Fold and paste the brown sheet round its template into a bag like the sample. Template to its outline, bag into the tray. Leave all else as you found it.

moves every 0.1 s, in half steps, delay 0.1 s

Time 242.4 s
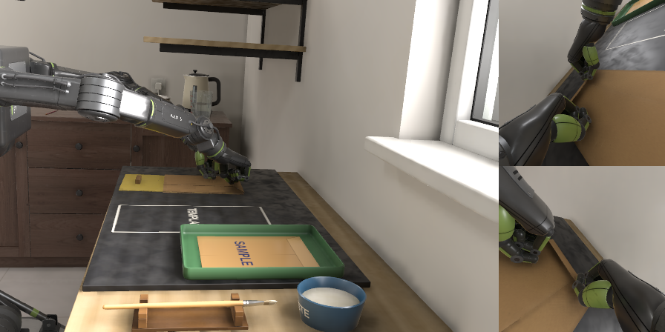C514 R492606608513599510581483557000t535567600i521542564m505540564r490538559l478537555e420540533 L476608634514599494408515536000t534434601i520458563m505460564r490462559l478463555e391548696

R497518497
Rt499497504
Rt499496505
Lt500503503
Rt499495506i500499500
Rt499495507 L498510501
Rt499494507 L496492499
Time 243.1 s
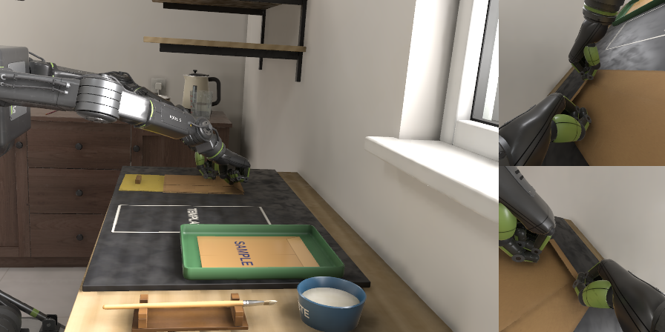C514 R492606608513599511580483557000t534568599i521543564m505540564r490538559l478537555e419540533 L476608634514599494408515536000t534434601i520458563m505460564r490462559l478463555e391548696

Rt499494507 L501472498501500498500
Rt499494507 L523462500t500501501
Rt499493507 L545468503t500498499
Rt499493508 L561480504t500498498
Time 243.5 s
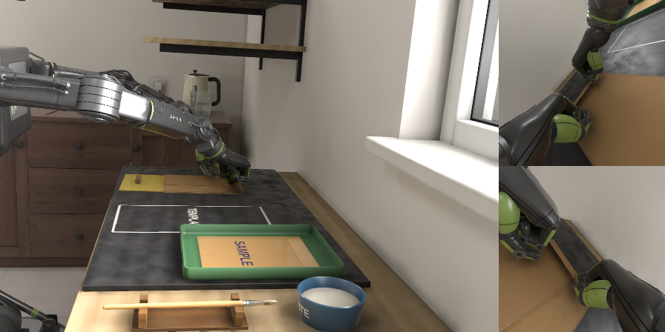C514 R492606608513598511580483557000t534567600i521542564m505540564r490538559l478537555e419540532 L476605633514599494408515536000t534437604i520458563m505460564r490462559l478463555e392547696

L563488504501500498500
Rt499492508 L543498503
L520506501
L508508502
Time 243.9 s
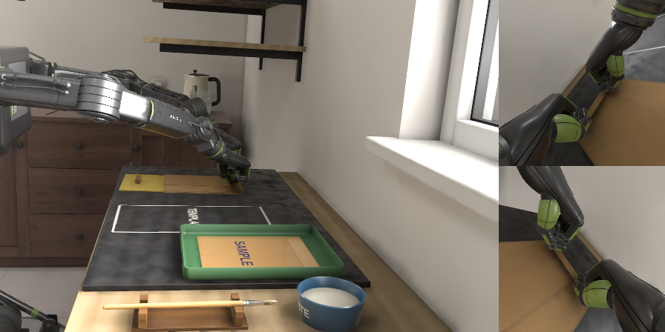C514 R492606608513598511580483557000t535567601i521542564m505540564r490538559l478537555e419540532 L489601634514599494408516536000t535435602i520459563m505460564r490462559l478463555e397547687

Rt499492507
hold
Rt499491507 L498498499
hold
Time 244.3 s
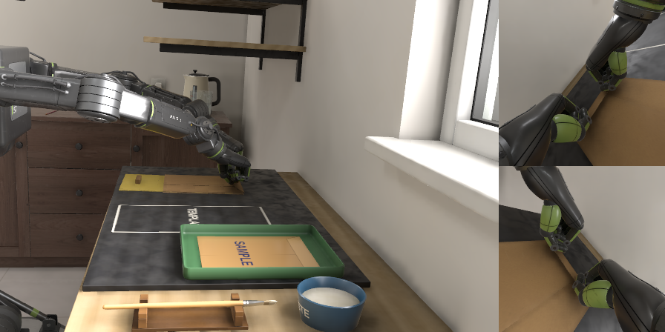C514 R492606608513598511580483557000t534567601i521542564m505540564r490538559l478537555e419540532 L490602634515599494408516536000t535435602i520459563m505460564r490462559l478463555e397547686

hold
L502508501
Rt498491508 L504518501
R495522495 L500522500
